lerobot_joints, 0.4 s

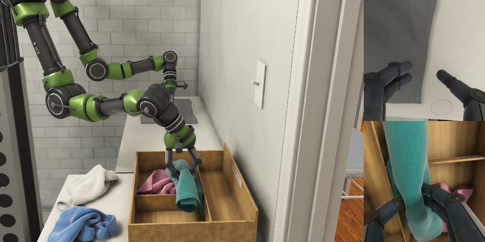R joints 35 18 87 22 -72 145, 559 -504 101, 0 0 -100, -100 0 0, 13, tips 0 -30 145, 12 0 147, -12 0 147. L joints 10 16 85 41 -105 89, 561 236 72, 0 0 -100, 0 -100 0, 38, tips 0 29 145, 12 -27 146, -12 -27 146. Torso joints 695. Base. Camera 494 -1484 602, 7 94 -32, 100 -7 1
{"right_j1.pos": 34.7, "right_j2.pos": 18.4, "right_j3.pos": 86.9, "right_j4.pos": 22.5, "right_j5.pos": -72.0, "right_j6.pos": 144.6, "right_grip.pos": 10, "right_thumb_x.pos": 0.0, "right_thumb_y.pos": -30.1, "right_thumb_z.pos": 144.6, "right_index_x.pos": 11.5, "right_index_y.pos": -0.4, "right_index_z.pos": 146.6, "right_middle_x.pos": -11.5, "right_middle_y.pos": 0.2, "right_middle_z.pos": 146.6, "left_j1.pos": 10.3, "left_j2.pos": 16.5, "left_j3.pos": 84.5, "left_j4.pos": 41.0, "left_j5.pos": -104.8, "left_j6.pos": 89.5, "left_grip.pos": 30, "left_thumb_x.pos": 0.0, "left_thumb_y.pos": 28.7, "left_thumb_z.pos": 145.0, "left_index_x.pos": 11.5, "left_index_y.pos": -26.9, "left_index_z.pos": 146.5, "left_middle_x.pos": -11.5, "left_middle_y.pos": -26.7, "left_middle_z.pos": 146.5, "t1.pos": 694.5, "forward.pos": 0.0, "left.pos": 0.0, "turn_left.pos": 0.0}

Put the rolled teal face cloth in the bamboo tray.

{"right_j1.pos": 32.0, "right_j2.pos": 24.1, "right_j3.pos": 78.0, "right_j4.pos": 21.4, "right_j5.pos": -68.0, "right_j6.pos": 146.0, "right_grip.pos": 0, "right_thumb_x.pos": 0.0, "right_thumb_y.pos": -15.5, "right_thumb_z.pos": 141.0, "right_index_x.pos": 11.5, "right_index_y.pos": -11.1, "right_index_z.pos": 141.1, "right_middle_x.pos": -11.5, "right_middle_y.pos": -11.2, "right_middle_z.pos": 141.3, "left_j1.pos": 10.3, "left_j2.pos": 16.5, "left_j3.pos": 84.6, "left_j4.pos": 41.0, "left_j5.pos": -104.8, "left_j6.pos": 89.5, "left_grip.pos": 30, "left_thumb_x.pos": 0.0, "left_thumb_y.pos": 28.6, "left_thumb_z.pos": 145.0, "left_index_x.pos": 11.5, "left_index_y.pos": -26.7, "left_index_z.pos": 146.5, "left_middle_x.pos": -11.5, "left_middle_y.pos": -26.6, "left_middle_z.pos": 146.5, "t1.pos": 694.6, "forward.pos": 0.0, "left.pos": 0.0, "turn_left.pos": 0.0}
